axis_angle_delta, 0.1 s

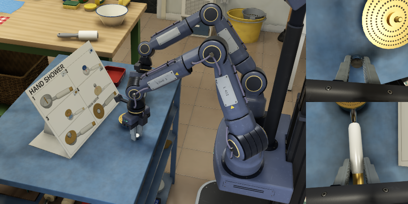R 537 -68 20, 0 53 -85, 100 0 0, 26. L 481 159 15, 0 0 -100, -43 -90 0, 24. Base. Camera 131 1280 1030, 20 -78 -59, -97 -25 1

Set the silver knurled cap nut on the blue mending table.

right position: 0.0 0.0 -0.1; gripper: 0.0
left position: 0.0 0.0 -0.1; gripper: 3.5
